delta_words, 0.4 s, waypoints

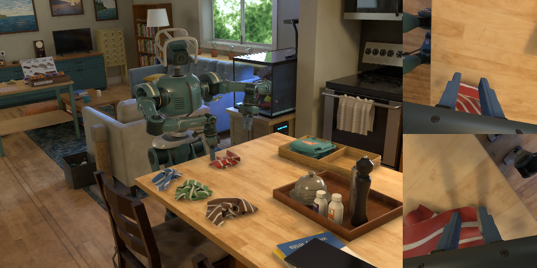R 21 830 1966, 4 100 -3, -14 3 99, 30. L 212 704 2062, -14 98 -12, 59 -1 -81, 30. Base. Camera 843, -2 33 94, 100 5 0

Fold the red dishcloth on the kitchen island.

R right 1 down 3 near 4 tipaway 0 close 9 L right 0 B500500500
